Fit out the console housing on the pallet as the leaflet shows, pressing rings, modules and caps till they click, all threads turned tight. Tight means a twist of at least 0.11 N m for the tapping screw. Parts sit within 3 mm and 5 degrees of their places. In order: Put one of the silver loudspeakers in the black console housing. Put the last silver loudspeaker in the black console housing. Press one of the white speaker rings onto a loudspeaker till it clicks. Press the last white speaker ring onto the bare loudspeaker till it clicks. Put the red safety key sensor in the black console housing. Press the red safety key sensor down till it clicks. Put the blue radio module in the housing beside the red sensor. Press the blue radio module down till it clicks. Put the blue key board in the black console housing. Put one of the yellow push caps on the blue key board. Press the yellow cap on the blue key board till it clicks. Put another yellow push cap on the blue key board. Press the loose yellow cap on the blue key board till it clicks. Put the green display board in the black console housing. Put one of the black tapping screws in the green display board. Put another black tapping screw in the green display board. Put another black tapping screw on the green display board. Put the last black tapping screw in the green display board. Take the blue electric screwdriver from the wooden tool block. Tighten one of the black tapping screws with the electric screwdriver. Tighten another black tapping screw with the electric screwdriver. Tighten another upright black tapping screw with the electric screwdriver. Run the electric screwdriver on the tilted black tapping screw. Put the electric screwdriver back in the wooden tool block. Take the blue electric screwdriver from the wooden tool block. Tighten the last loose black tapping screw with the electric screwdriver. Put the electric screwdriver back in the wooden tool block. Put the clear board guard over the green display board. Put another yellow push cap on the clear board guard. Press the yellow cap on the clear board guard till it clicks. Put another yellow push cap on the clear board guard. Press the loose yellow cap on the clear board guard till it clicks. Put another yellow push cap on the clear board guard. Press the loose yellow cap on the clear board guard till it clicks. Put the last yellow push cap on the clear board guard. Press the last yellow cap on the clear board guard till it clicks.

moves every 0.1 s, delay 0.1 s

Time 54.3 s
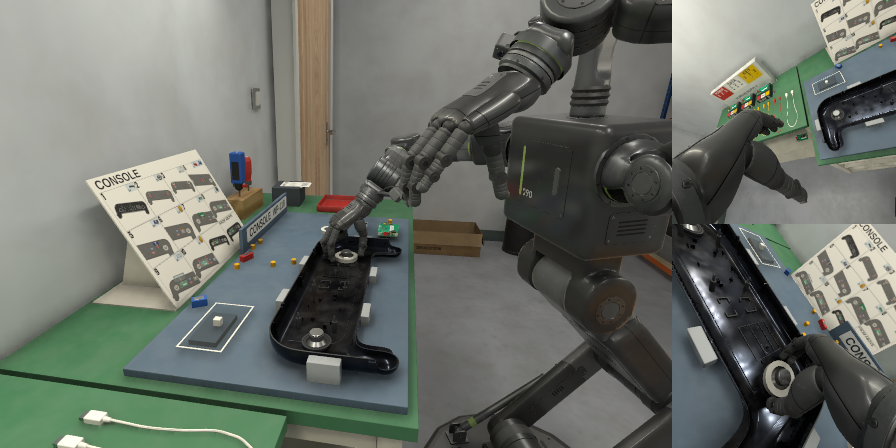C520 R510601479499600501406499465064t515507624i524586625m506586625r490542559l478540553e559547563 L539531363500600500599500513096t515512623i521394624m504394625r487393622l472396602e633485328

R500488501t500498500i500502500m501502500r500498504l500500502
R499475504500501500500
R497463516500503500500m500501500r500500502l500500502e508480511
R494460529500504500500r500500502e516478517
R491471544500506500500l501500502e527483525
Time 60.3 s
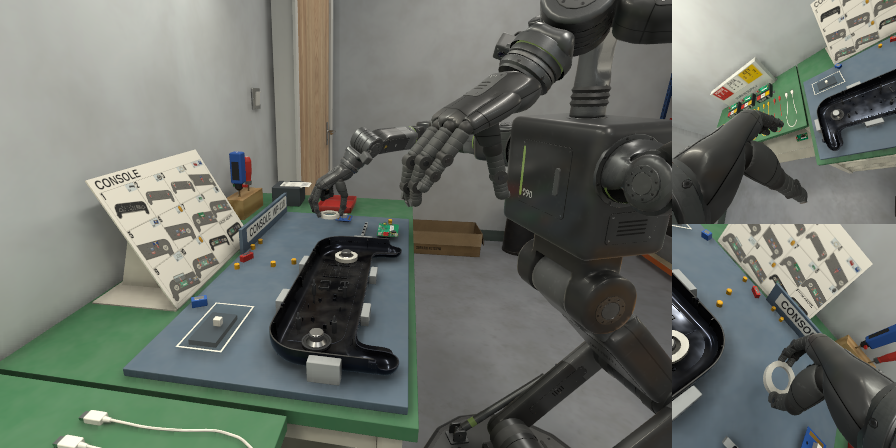C520 R498586518500600499401500489048t515515624i524577625m506578625r490542556l478541551e580537578 L539531363500600500599500513096t515512623i521394624m504394625r487393622l472396602e633485328

R498499442500497500500
R498500441500497500500
R499500442500497500500
R499499441500497500500
R499498442500497500500e464500462
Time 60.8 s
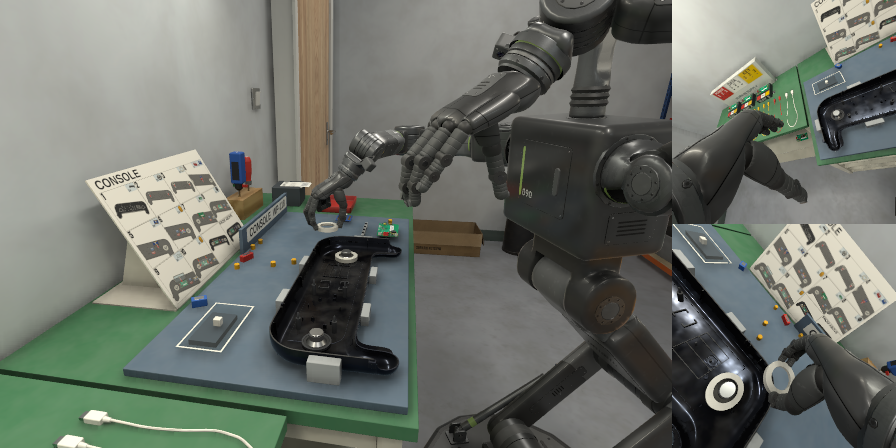C520 R497586489500600500401500483048t515515624i524577625m506578625r490543556l478541551e561540565 L539531363500600500599500513096t515512623i521394624m504394625r487393622l472396602e633485328

R499499442500497500500
R499499442500496501500
R499499443
R499499443499497500500
R499499443500497500500
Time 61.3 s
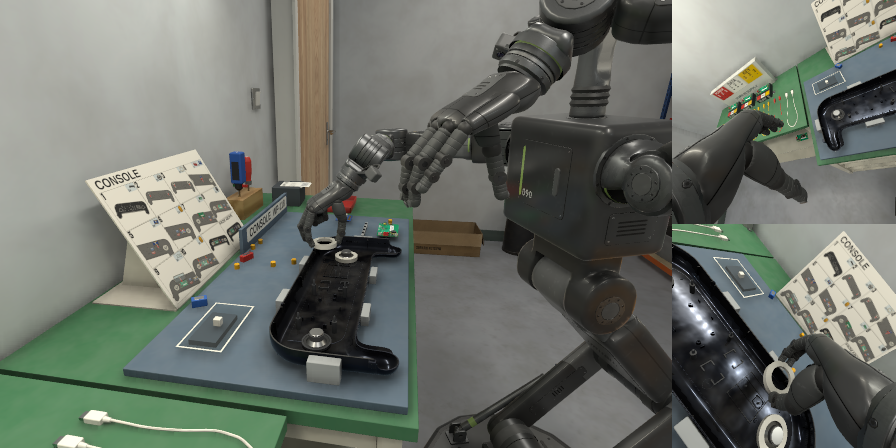C520 R496585460500600500402500478048t515515624i524577625m506578625r490543556l478541551e544540544 L539531363500600500599500513096t515512623i521394624m504394625r487393622l472396602e633485328

R499499443500496500500
R499499443
R499499443499497500500
R500499443499497501500
R500499443499496501500
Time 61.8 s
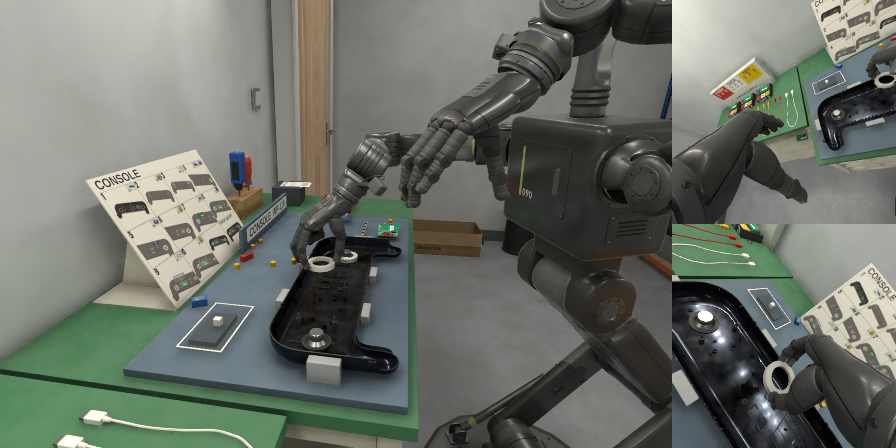C520 R495585431501600500404501473048t515515624i524577625m506578625r490543556l478541551e535540518 L539532363500600500599500513096t515512623i521394624m504394625r487393622l472396602e633485328

R499499443500497501500
R499498443500497500500
R499498443500497500500
R500507449499497501500
R500521456499497501500
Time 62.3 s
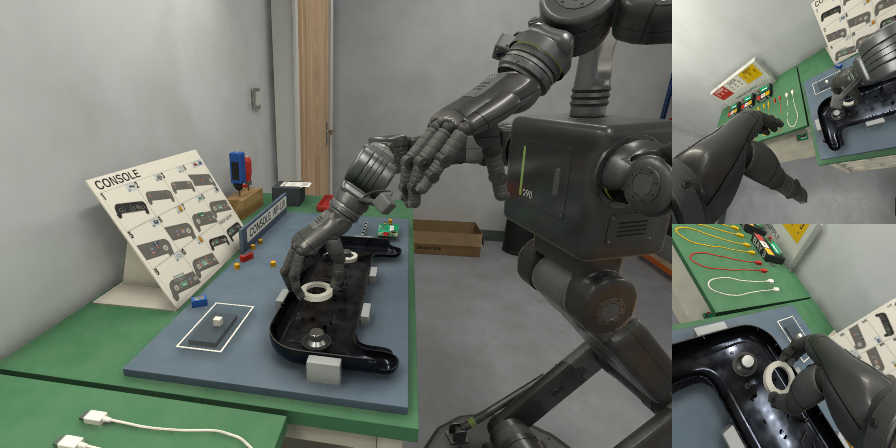C520 R495586399501600500406501467048t515515624i524577625m506578625r490543556l478541551e536539485 L539532363500600500599500513096t515512623i521394624m504394625r487393622l472396602e633485328

R500531471
R500529485
R500520497
R500510501
hold
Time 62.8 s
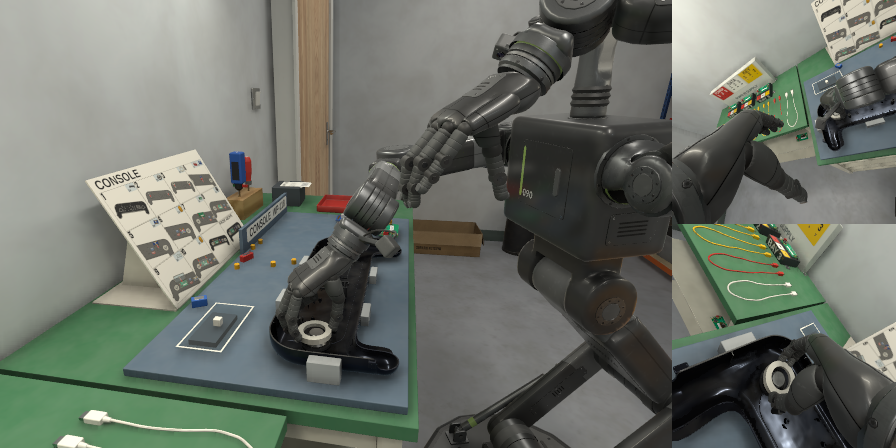C520 R495598390500600500406500466048t515515624i524577625m506578625r490543556l478541551e539545476 L539532363500600500599500513096t515512623i521394624m504394625r487393622l472396602e633485328

hold
hold
hold
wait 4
R502498503
hold
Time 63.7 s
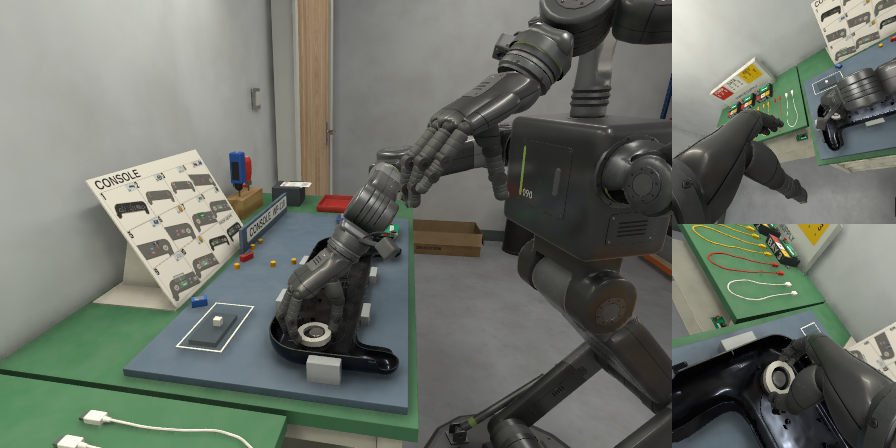C520 R494598390500600500406500466048t515515624i524577625m506578625r490543556l478541551e539545476 L539532363500600500599500513096t515512623i521394624m504394625r487393622l472396602e633485328

hold
hold
R502501500500500501500
R503503500501500501500
R504504500
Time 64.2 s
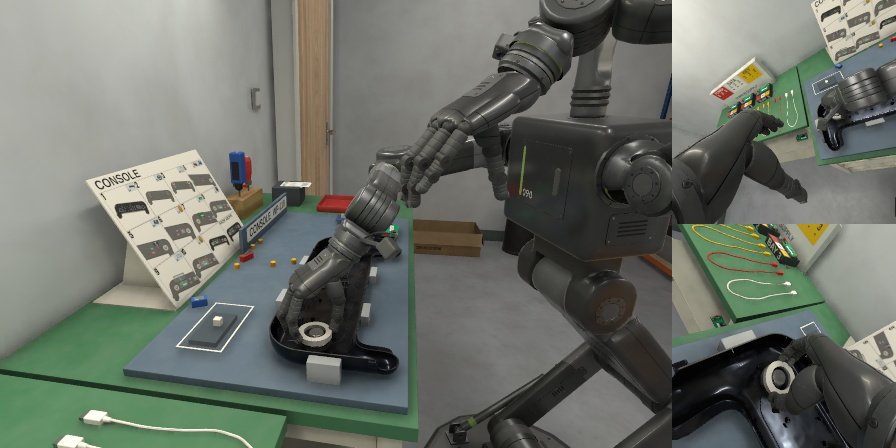C520 R495599391500600500406500466048t515515624i524577625m506578625r490543556l478541551e539545477 L539532363500600500599500513096t515512623i521394624m504394625r487393622l472396602e633485328

R502503501
R501502501t502521496
R501501501
hold
hold
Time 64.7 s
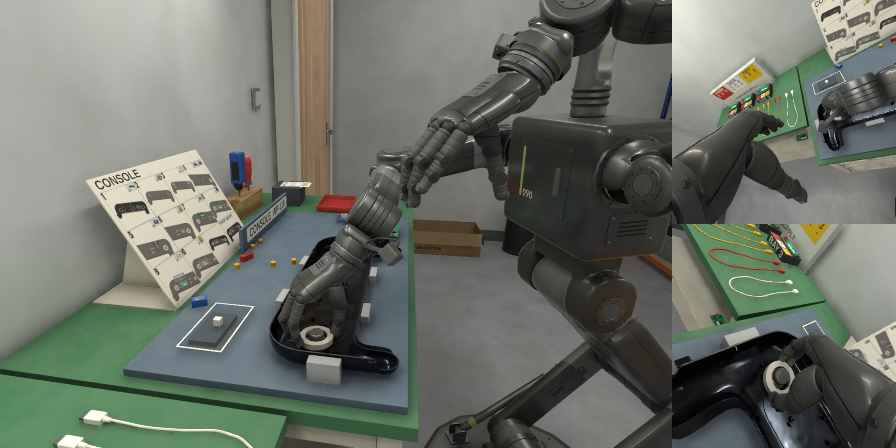C520 R495600391499600501406500466047t515515624i524577625m506578625r490543556l478541551e539546476 L539532363500600500599500513096t515512623i521394624m504394625r487393622l472396602e633485328

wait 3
R500499501
hold
R500499500
hold
R501499500
R502499501
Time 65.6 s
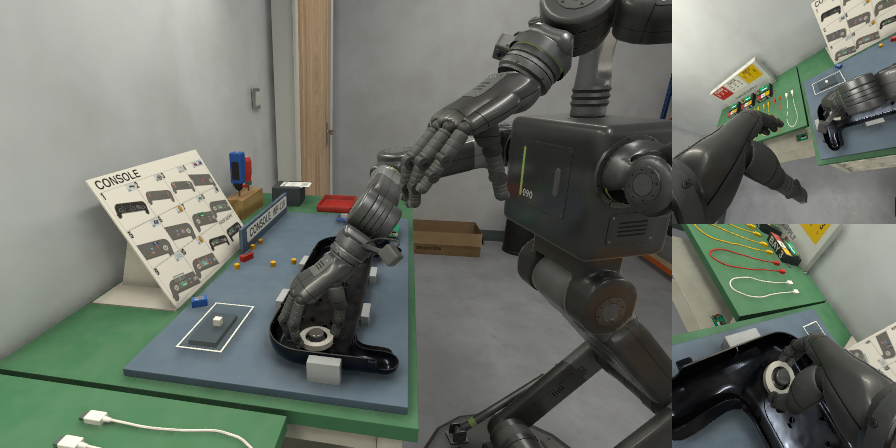C520 R495600390499600501406500466048t515515624i524577625m506578625r490543556l478541551e539546476 L539532363500600500599500513096t515512623i521394624m504394625r487393622l472396602e633485328

R503499502
hold
R501499503
hold
R499499503
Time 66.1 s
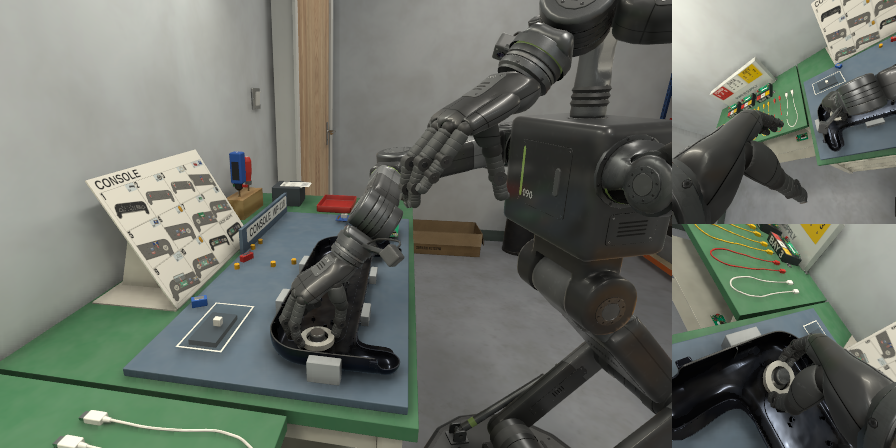C520 R496600391499600501406500466047t516515624i524577625m506578625r490543556l478541551e539546476 L539532363500600500599500513096t515512623i521394624m504394625r487393622l472396602e633485328

R499498502
R499498501
R500498500
hold
R501499500
hold
R502499501
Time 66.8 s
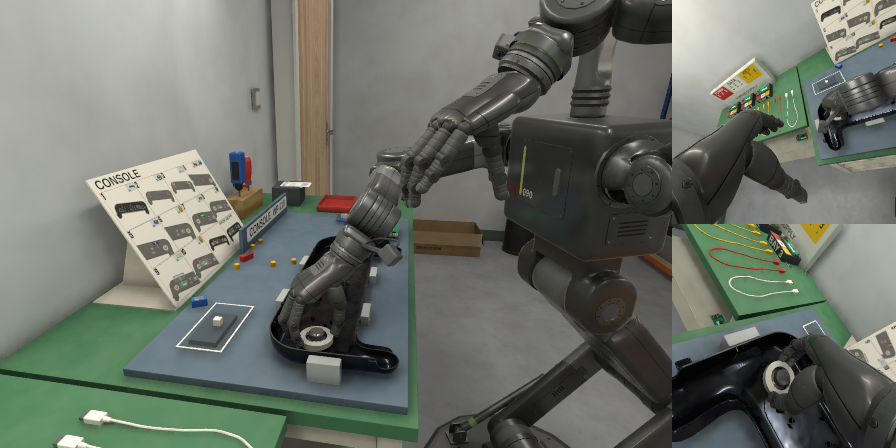C520 R495600391499600501406500466048t516515624i524577625m506578625r490543556l478541551e539546476 L539532363500600500599500513096t515512623i521394624m504394625r487393622l472396602e633485328

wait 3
Rt501530493i498485497m500486496
R501499501t501532492i498483497m500485496
R501502501
R501505501
R501507501
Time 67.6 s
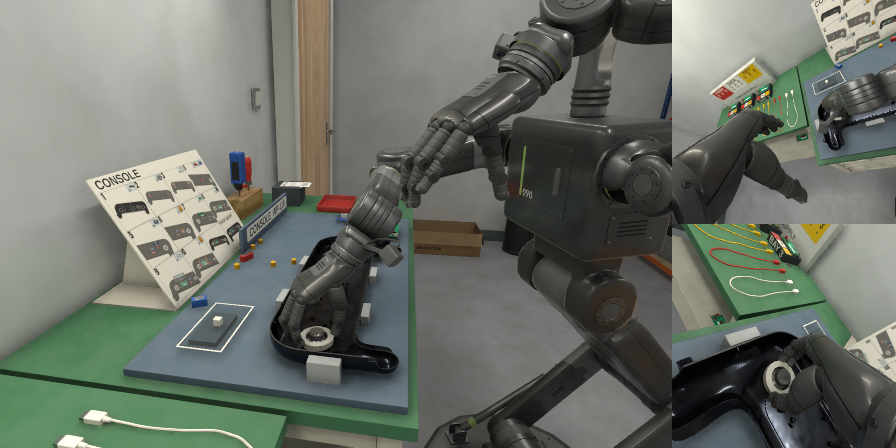C520 R495601391499600501406500466047t514515624i523577625m507578625r490543556l478541551e539546476 L539532363500600500599500513096t515512623i521394624m504394625r487393622l472396602e633485328

R501510501
R500512501500500500500
R500512502
R500512502
hold
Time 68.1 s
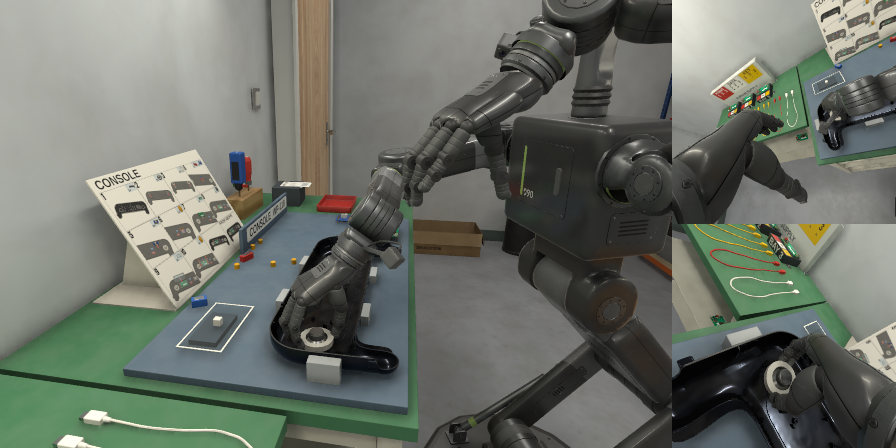C520 R495601390498600500406498466047t514515624i523577625m507578625r490543556l478541551e540547476 L540531363500600500599500513096t515512623i521394624m504394625r487393622l472396602e633485328

hold
hold
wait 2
R500508503
R500504503
R500501503e501504501
